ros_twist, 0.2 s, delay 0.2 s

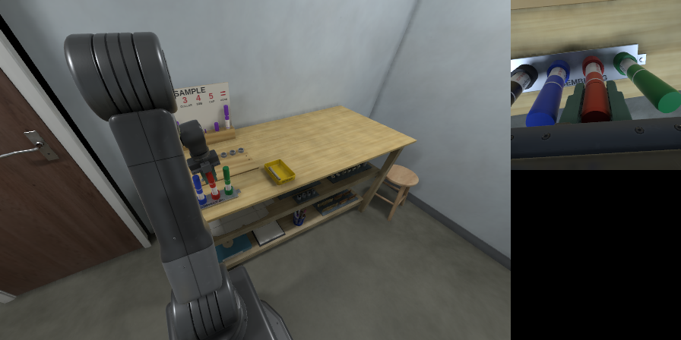R 487 -130 944, 0 -13 -99, -2 -99 13, 26. Base. Camera -93 -38 1471, 68 -35 -65, -46 -89 0

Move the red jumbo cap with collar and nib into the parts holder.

twist: {linear: {x: 0.001, y: -0.008, z: 0.017}, angular: {x: 0.27, y: -0.01, z: 0.00}}
gripper: {position: 0.001}
cmd_vel: {linear: {x: 0.000, y: 0.000}, angular: {z: 0.00}}
